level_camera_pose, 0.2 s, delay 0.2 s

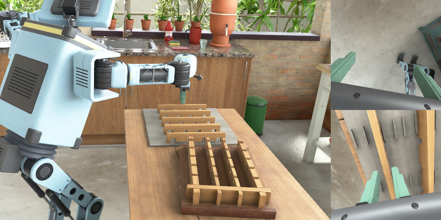R 120 623 1723, 0 100 0, 14 0 -99, 24. L -539 465 1980, 0 100 0, 77 0 -63, 110. Base. Camera 706, 2 37 93, 100 -5 0
R530656681500600500514500401024 L365616745500600500577500437110 B500500500

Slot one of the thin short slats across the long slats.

R530669681
